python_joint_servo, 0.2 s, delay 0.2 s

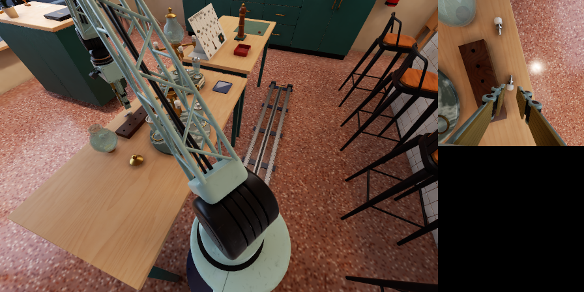R joints 28 49 86 0 45 -97, 810 -421 83, 0 0 -100, 93 -37 0, 32. Torso joints 54. Base. Camera 9 140 727, 24 -58 -78, -93 -38 0
arm.servo_j([0.495, 0.861, 1.494, 0.001, 0.788, -1.685])
arm.gripper.move(0.032)
torso.move(0.054)
base.move(0.000, 0.000, 0.000)

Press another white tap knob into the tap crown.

arm.servo_j([0.497, 0.861, 1.497, 0.001, 0.785, -1.722])
